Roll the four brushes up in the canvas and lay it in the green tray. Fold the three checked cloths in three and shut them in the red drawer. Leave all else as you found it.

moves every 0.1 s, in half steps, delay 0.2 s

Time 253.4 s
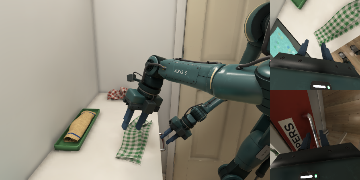C519 R533632447430571506571570494030e632568481 L495575381463593504582531548043e559520318

R490512501
R492510499
R494506499
hold
hold
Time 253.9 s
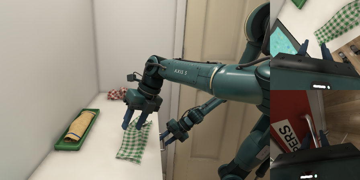C519 R531635447430571506571570494030e629568479 L495575381463593504582531548043e559520318

hold
R500500500500498500493
hold
R500500500500500500493
R500500500500500500493
R500500500500500500493
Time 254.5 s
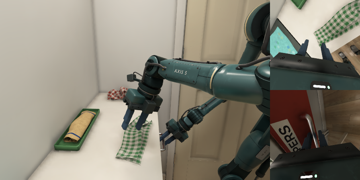C519 R530635447430571505571571495020e629568479 L495575381463593504582531548043e559520318

R500502500500500500494
R502504500500500500495
hold
hold
R504504500500502498496
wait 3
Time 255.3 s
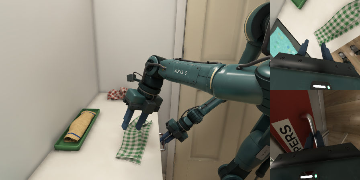C519 R530635447429571505570571495012e628568479 L495575381463593504582531548043e559520318

hold
R508502499
R514500499500500500500
R526500497
R534500497
R539500496
R541500496e541504492
R541502496498502498500e546506484
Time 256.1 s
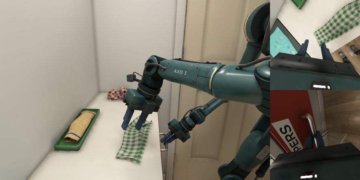C519 R533635447429570505570571495012e632568479 L495575381463593504582531548043e559520318

R541502496498502496500e539502492
R543502496499502494500
R543502496
R543502496499500494500
R543502496499500494500
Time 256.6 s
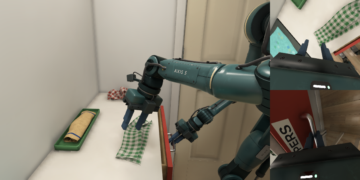C519 R543635446430572506571570495012e641569478 L495575381463593504582531548043e559520318

R543502496499500494500
R545502496499502494500
R543502496499502494500e523494510
R543502496499500494500
R543502496499500494500
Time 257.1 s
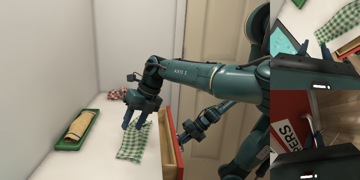C519 R552635445433574505574567495012e649568479 L495575381463593504582531548043e559520318

R543502496499500492500
R545502494
R545502496499502494500
R543502496499502494500
R537502495499500494500
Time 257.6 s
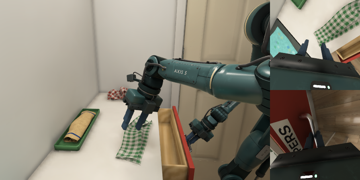C519 R562635445436577505577564495012e654566481 L495575381463593504582531548043e559520318

R530502497499500494500
R524502496e509496509
hold
hold
hold
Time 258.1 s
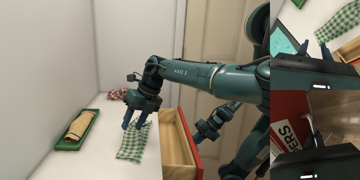C519 R569635444439579505579561495012e659565482 L495575381463593504582531548043e559520318

hold
B499500500
B497500500
B495500500
B493500500
R510502497 B491500500
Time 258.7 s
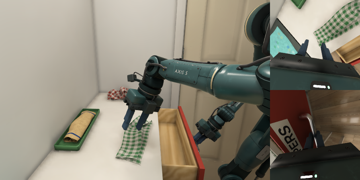C519 R570635444439579505579561495012e659565483 L495575381463593504582531548043e560520317

B490500500
B489499500
B488499500
B486500500
B485500500
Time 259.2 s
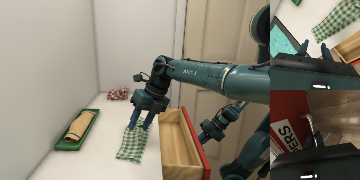C519 R575635444439579505579561495012e664565482 L501575381463593504582531548043e564520317

B485500500
B485500500
B484499500
B484499500
B484500500
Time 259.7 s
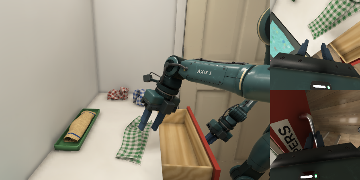C519 R584635443439579505579561495012e672565482 L509575380463593504582531548043e573520316

B485500500
B485500500
B485499500
B486499500
B488500500
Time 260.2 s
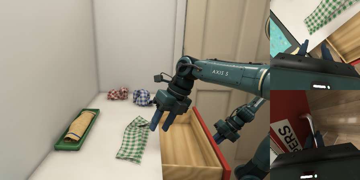C519 R592635442439579505579561495012e681565481 L518575380463593504582531548043e581520316

B489500500
B490500500
B491500500
B493500500
B494500500
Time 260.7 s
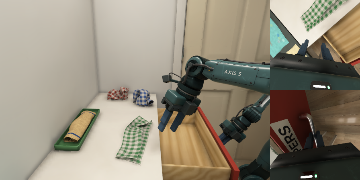C519 R599635442439579505579561495012e688565480 L524575379463593504582531548043e588520315

B496500500
hold
hold
hold
hold
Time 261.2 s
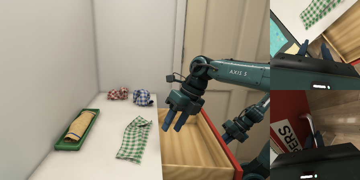C519 R601635442439579505579561495012e691565480 L526575379463593504582531548043e591520315

R500500500500500500500
hold
hold
hold
R500500500500500500518
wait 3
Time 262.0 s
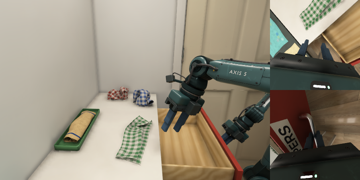C519 R601635442439579505579561495016e691565480 L526575379463593504582531548043e591520315

hold
hold
R506488499500500500510 L500500500500500500496
R510476499
R512460499
R512448497
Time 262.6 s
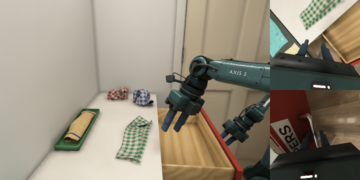C519 R602634442439579505579561495036e691565480 L526575379463593504582531548043e591520315

R504438496e507492515
R494430495e499494514
R486430495e491500507 L498502500
R478432496502500500500e482504504 L498504500500498500500
R468440497506494497500e463510505 L500504502504492502500
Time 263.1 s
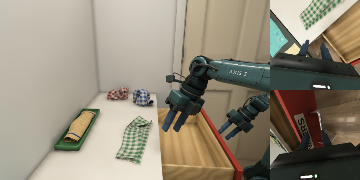C519 R603619441439579505579561495040e694562484 L526575379463593504582531548039e591520315

R456446496511486495500e445514503 L498504502510484505500
R448450493513482493500e432514499 L496508502512480505500
R444452493513482491500e424512497 L496508502512478505500
R442454494513482491500e420510494 L496508504509478507500
R442458496513480491500 L498508502509478507500
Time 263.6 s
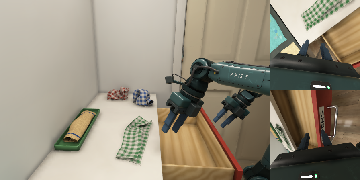C519 R594602439442581505581558506040e682565485 L526576379460591505575530558039e591522315

R444460497513480491500 L498508504511480507500
R446466497515480493500 L496508502512480505500
R448476497516478498500 L496510502510482503500
R450486497516476500500 L496510504508486503500
R452492497516474500500e447484507 L496510504508488505500
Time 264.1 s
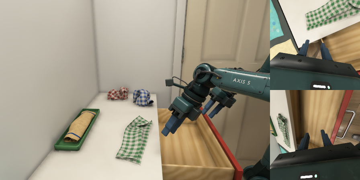C519 R578591438447585506582549529040e661566483 L525578380454588505560527576039e593525315

R454494498516474500500e449482509 L498510504508488503500
R454496498516474500500 L496508504510488503500
R454498498516474500500 L496508504510488503500
R454496498518474500500 L498510502508486503500
R454496498518474500500 L498510504508486503500
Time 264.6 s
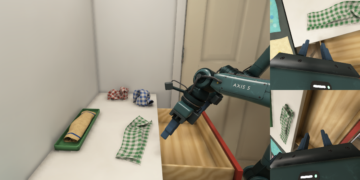C519 R565589437446584507572542556040e646562484 L523581381450587507549522585039e594528315

R454496498516474500500 L496510504508488503500
R454498498516474500500 L496510502508488503500
R454496498516474500500 L496508502508488503500
R454496498518474500500 L496508504508488505500
R454496498518474500500 L498510504508486503500
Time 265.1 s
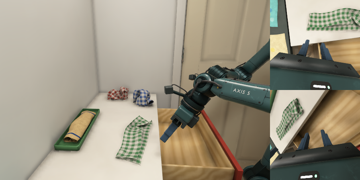C519 R552588437445583507555530578040e635557483 L523584382448585507537516591039e596531316

R454496498516474500500e462474500 L498510504508486503500
R458496498514476499500 L496508504508488503500
R462498500514478499500 L496508502508490503500
R470498499512482499500 L498506502506492503500
R480498498508488501500 L500504500504494502500
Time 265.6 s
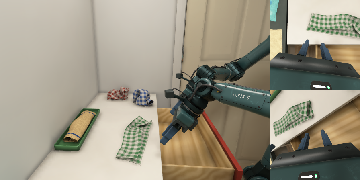C519 R539587436443582507534516593040e625551482 L521586382444583506525510596039e597534318

L500502500
R498498500
hold
hold
B501500500
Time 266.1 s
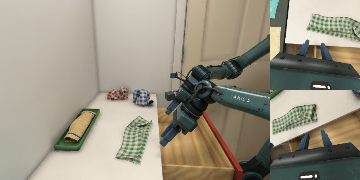C519 R535587436443582506525510596040e622549481 L521587383443582506521507598039e597536318

B509500500
B524500500
B540500500
R494506501500500498500 B549500500
B550500500
B544500500
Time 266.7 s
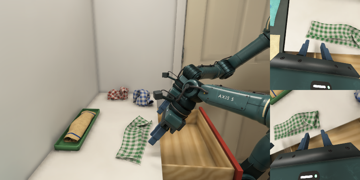C519 R522587437443582506525510596040e612549482 L509587384443582506521507598039e588536319

B531500500
B514500500
hold
hold
hold
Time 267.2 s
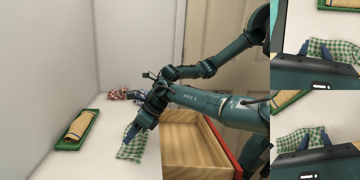C519 R505587439443582506525510596040e592548484 L491587386443582506521507598039e568536322

hold
hold
hold
R498504500 L500504500
R496510500500500502500 L498510500500500502500
R496516498500502504500 L496518502
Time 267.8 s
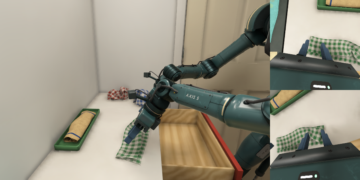C519 R506587439443582506525510596040e593548484 L492587386443582506521507598039e568536321

R494518497500502504500 L496522502502500504500
R492522495498502504500 L494526501502498504500
R492526497497502506500 L494528501502498504500
R494530497 L494528501502500504500
R494530497500502502500 L496528500
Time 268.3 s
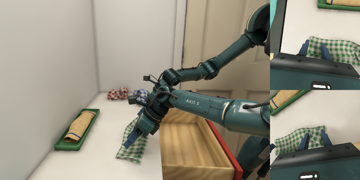C519 R504591438441580507526512596040e593550483 L491592386441580506520507598039e569538323

R494526497 L498524500500500502500
R498522500 L498520500
R500518500 L500516502
R500512500 L500510500
R498506500 L500504498
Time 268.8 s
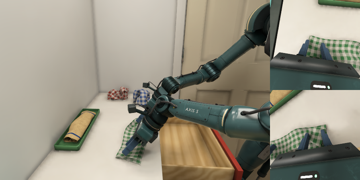C519 R502599438439579507527513595040e595552480 L490599386439579507519507598039e571541325

L500502500
R500500500
L500500500
hold
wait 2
R502502500
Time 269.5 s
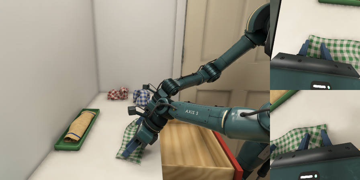C519 R502600438439579507527513595040e595552480 L490601386439579507519507598039e571541326

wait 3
R500502500 L500502500
R500508498 L500506500
R500510498 L502510500
R500508500 L500510500
R500510500 L500510500
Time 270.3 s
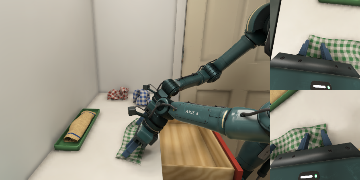C519 R503601438439579507527513595040e595552479 L490601386439579507519507598039e571541326

L502510500
hold
hold
R500508496498500500492 L502510502498500498492
R499508494 L501510506
R497508490 L503510510
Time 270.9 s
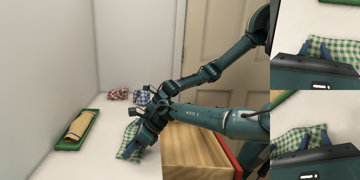C519 R502601438439579507527512595040e595552479 L490601386438578507519506598039e571542326

R495508487500500498492 L503508508500500498492
R495508487 L503508512500500498500
R497506490498498500492 L503508508498498498492
R499506492 L503508508
R501506494498500498493 L502508502498500500494
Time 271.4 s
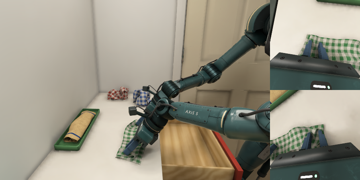C519 R502602436439578508527512595024e594552477 L490602388438578507519506598023e571542328

R500506496
R500506498500500500497 L500508498500500498497
R500508500500500500500
R500508500500500498497 L500508498498500498497
hold
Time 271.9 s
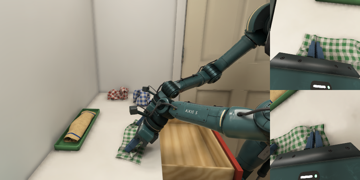C519 R502602434438578507527513595005e594553476 L491602390438578507519506598003e571542329

hold
R502502502 L502502498
R502496502 L502496498
R500488500 L500488498
R498480500 L500480500
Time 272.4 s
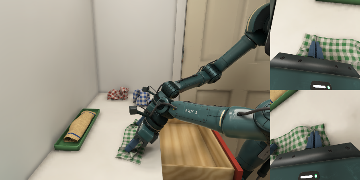C519 R502602434438579507527513596003e594553476 L491602390439579507519507598002e571542328

R498476500 L500478500
R500478500 L500478500
R500478500 L500480500
R500480500 L500480502
R500486500 L498484500
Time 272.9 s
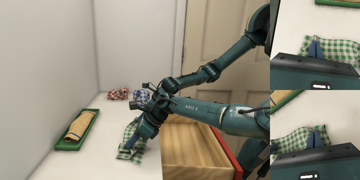C519 R502597434439579507527512596003e593552477 L491597389439579507519507598002e570541327

R498490500498500500500 L498490500
hold
hold
hold
hold
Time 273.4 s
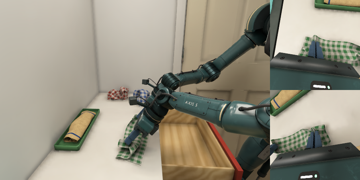C519 R501593434439579506527513595003e593551478 L491593390439579507519507598002e570540326

R502506500 L502506500
R502512500500500498500 L502512498
R500518500 L502518500
R500520500 L500522500
R500524500 L500524500
R500522500 L502522500
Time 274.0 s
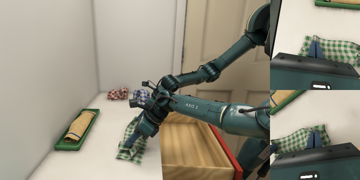C519 R502596434440580506527513595003e593552477 L491596390439579507519507598002e570541327

R500516498 L502518500
R500512500 L500512500
R500508500
L500502500
hold
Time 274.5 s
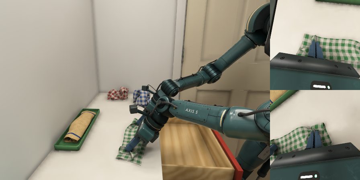C519 R502601435440579506527513595003e594553476 L491601390439579507519507598002e571543328

hold
R500500500500500500537 L500500498500500500538
R502500504 L499500494
R503500508 L499500492
R503500510 L497500490
R503500510 L497500488
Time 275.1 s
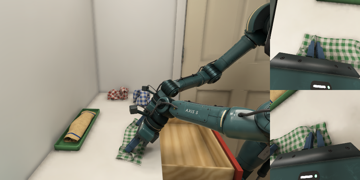C519 R502601435440579506527513595018e594553476 L491601389439579507519507598012e572543328

R503500512 L497500488
R503500512 L499500490
R501502506
hold
hold
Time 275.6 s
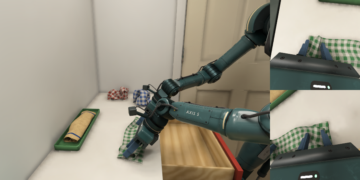C519 R503601438440579506527513595040e595553479 L490601386439579507519507598040e572542326

L500500500
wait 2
L500498500500500500492
L500496502
L500494504
L500494504500500500492
L499492506
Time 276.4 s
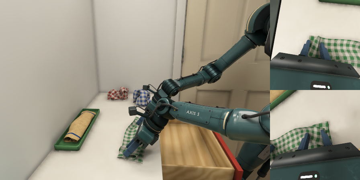C519 R503601438440579506527513595040e595553479 L491601386439579507519507598032e572542325

L499492506500500500494
L501496506
L501498508
hold
L500500504
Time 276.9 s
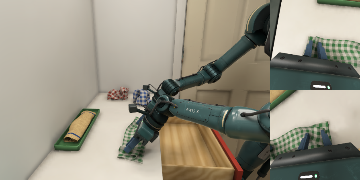C519 R503601438440579506527513595040e595553479 L491599387439579507519507598018e571542326

hold
hold
hold
L500504500
L500510500
L500512500
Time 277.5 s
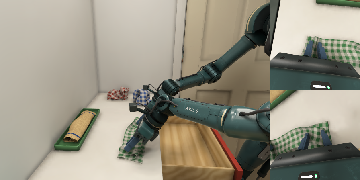C519 R503601438440579506527513595040e595553479 L491599388439579507519507598018e571542327

L500510500
hold
hold
hold
L500502500
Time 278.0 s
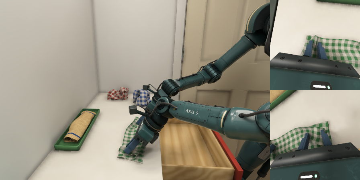C519 R503601438440579506527513595040e595553479 L491601388439579507519507598018e572543328

L500506500
L500508500
L500506500
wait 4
L500506496500500498524
L499506492
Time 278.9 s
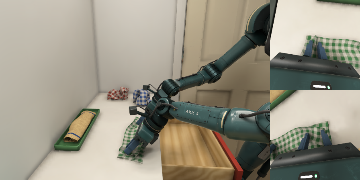C519 R503601438440579506527513595040e595553479 L491602389439579507519506598018e572543328

L497506486
L499506486
L501506490
hold
hold
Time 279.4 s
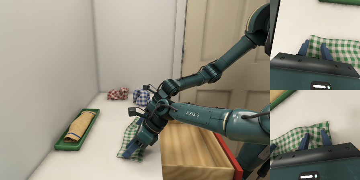C519 R503601438440579506527513595040e595553479 L490601386439579507519506598042e572543326

hold
R500492500498504498497 L502494496494504497495
R502480500496508498500 L502482496490508495500
R502470500492512495500 L502472496489514493500
R504470502491516493500 L504468498487520491500
R502476500489522491500 L504476498487526491500
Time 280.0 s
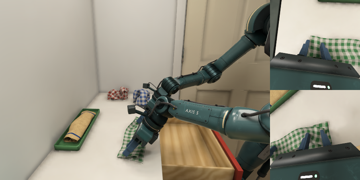C519 R503598438441580507531514594037e595553479 L491599385441581507524510597037e571542325

R504488498489526491500 L504486500489528491500
R504494498491526491500 L504494500489528491500
R506496499491526493500 L504496502489528493500
R504496498491528493500 L504496502489530491500
R504498498489528491500 L506496501489530491500
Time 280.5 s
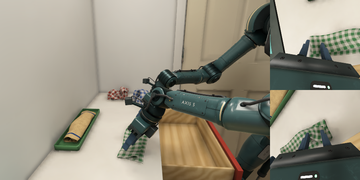C519 R504594438450586511552520583037e593552475 L492594385450586510548518586037e568536323

R504498498489528491500 L506498501491528491500
R506496499491528493500 L506498501491528491500
R506496499491526493500 L506496501489530491500
R504498498491526491500 L504496502489530493500
R504498496489528491500e487490485 L504498500489530493500
